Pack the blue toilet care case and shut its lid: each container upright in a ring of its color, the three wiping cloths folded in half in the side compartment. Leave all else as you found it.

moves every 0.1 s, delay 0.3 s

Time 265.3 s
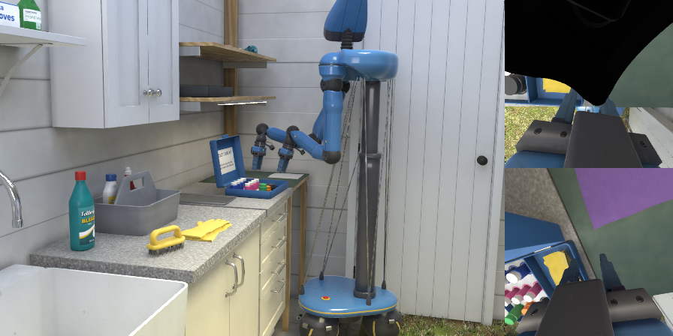C508 R509613999486599496551510586043e593574999 L543613999473596504551511585043e604582963

R518502544500515498500 L504501528501515499500
R518502544501515499500 L504502529501516499500
R518502544501515498500 L503502529500516498500
R519502543500515498500 L503502529500515498500
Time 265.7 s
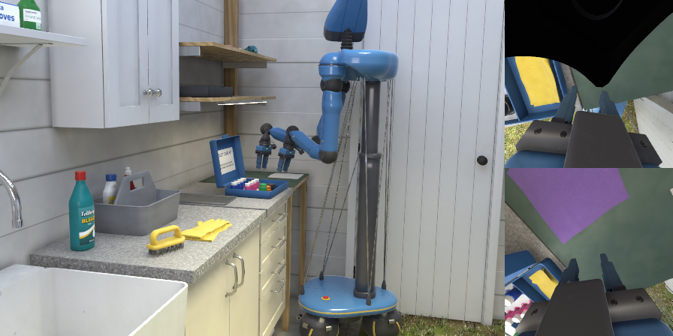C508 R517614999489599499570509571043e600577999 L545614999477597510570509571043e600582968

R519502543500516498500 L503502530501515498500
R519503543501515498500 L502503531501515498500
R520503542501515498500 L501503532500515499500
R521504541500515498500 L502503533500516499500
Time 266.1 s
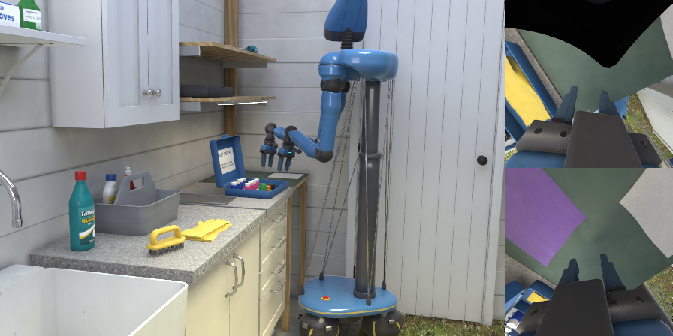C508 R526615999491600502585507552043e607579999 L546615999483597515585507552043e595581976

R520504541500515499500 L502504533500515499500
R521505541500516499500 L501505534500515498500
R521507540500516498500 L501506535500515498500
R521507539499515498500 L501506536500515499500
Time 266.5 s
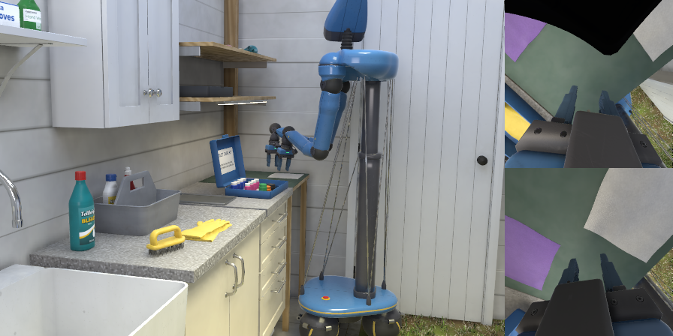C508 R535617999494600503595505531043e611580999 L547617999489598518595505531043e590579987

R521507539499515499500 L501507536499516499500
R521508539500515499500 L501508537499516499500
R521509538500515498500 L501508538500515499500
R521508537499515498500 L501508539500515499500
